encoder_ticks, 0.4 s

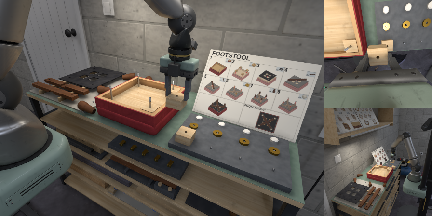R joints 21 22 -20 111 9 49 -46, 411 -283 188, 0 0 -100, 1 -100 0, 55. Torso joints 511. Base. Camera -94 -504 457, 76 41 -51, 49 -87 2
2285,2299,1823,3306,2156,2604,1522,55,511,0,0,2048

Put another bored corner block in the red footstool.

2163,2218,1840,3401,2116,2581,1682,45,511,0,0,2048
